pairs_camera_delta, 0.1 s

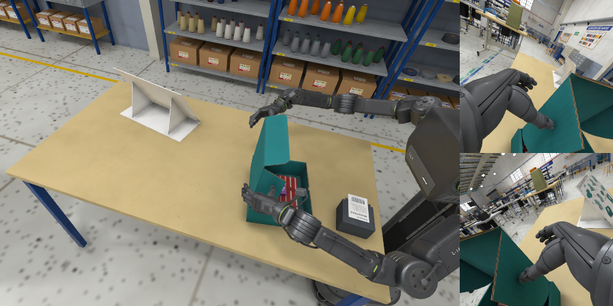R 133 -111 1026, -25 91 -33, -97 -22 12, 76, tips 11 -5 105, 18 84 105, 4 83 105, -11 84 102, -23 82 89. L 95 111 809, -2 -37 93, 100 5 4, 76, tips 11 5 104, 17 -84 105, 3 -84 106, -10 -84 103, -23 -82 89. Base. Camera 906, 7 -69 -72

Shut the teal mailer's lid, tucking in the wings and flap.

R: position x=-1 y=+26 z=-27 rotation rx=+0.5 ry=-5.2 rz=-5.4 grip=+1 thumb thumb_x=+1 thumb_y=-1 thumb_z=+0 middle middle_x=+0 middle_y=+0 middle_z=+1 ring ring_x=+0 ring_y=+0 ring_z=+0 little little_x=+0 little_y=+2 little_z=-1 | L: position x=+9 y=-27 z=+25 rotation rx=-0.5 ry=+5.3 rz=+5.3 grip=+1 thumb thumb_x=+1 thumb_y=+0 thumb_z=+0 index index_x=+1 index_y=+0 index_z=+0 middle middle_x=+0 middle_y=+1 middle_z=+0 ring ring_x=+0 ring_y=+1 ring_z=+0 little little_x=+0 little_y=-1 little_z=-1 | base forward=+0 left=+0 turn_left=+0.0
